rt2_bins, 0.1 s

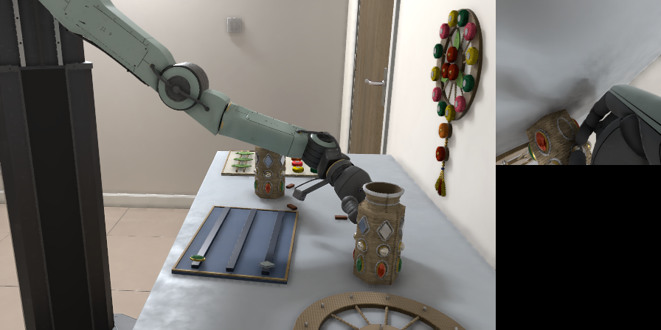R 718 425 66, 80 -59 -5, 47 69 -55, 3, tips 22 40 129, 25 69 131, 8 54 76, -14 52 67. Camera 1261 -188 431, -82 50 -29, 52 85 1

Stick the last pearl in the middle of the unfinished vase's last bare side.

0 128 128 128 128 128 128 245 128 128 128 128 129 128 128 128 128 128 128 128
